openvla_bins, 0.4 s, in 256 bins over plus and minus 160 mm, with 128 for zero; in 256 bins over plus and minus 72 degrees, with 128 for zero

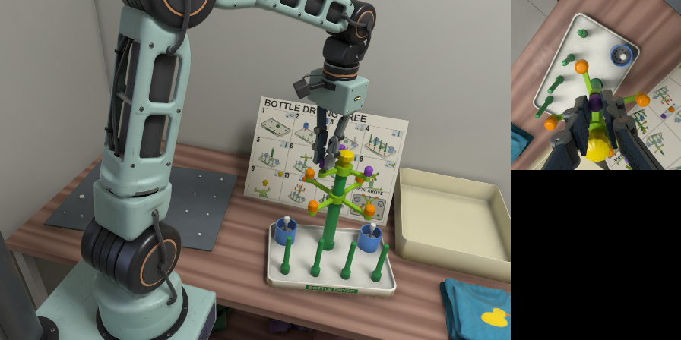R 147 -28 835, -5 82 57, -66 -46 60, 17. Base. Camera 747, 5 -82 -57

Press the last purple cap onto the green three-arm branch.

128 139 135 128 128 128 0 128 128 128
